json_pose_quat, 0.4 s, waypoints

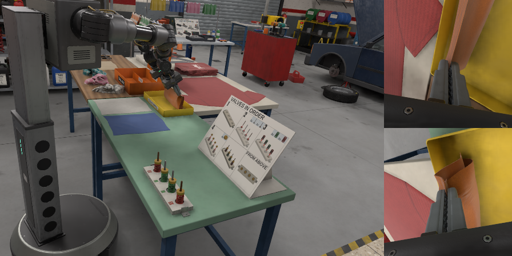R 691 -67 121, 51 -13 -85, -82 21 -53, 2. L 742 126 123, 52 -13 -84, -82 21 -54, 2. Base. Camera -495 -1384 697, 65 64 -41, 73 -67 11
{"right": {"position": [0.691, -0.067, 0.121], "rotation": [0.168, -0.591, 0.758, -0.219], "gripper": 0.002}, "left": {"position": [0.742, 0.126, 0.123], "rotation": [0.171, -0.588, 0.759, -0.221], "gripper": 0.002}, "base": [0.000, 0.000, 0.000]}

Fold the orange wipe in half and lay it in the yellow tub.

{"right": {"position": [0.675, -0.063, 0.105], "rotation": [0.167, -0.590, 0.759, -0.220], "gripper": 0.000}, "left": {"position": [0.726, 0.131, 0.107], "rotation": [0.172, -0.588, 0.759, -0.220]}}
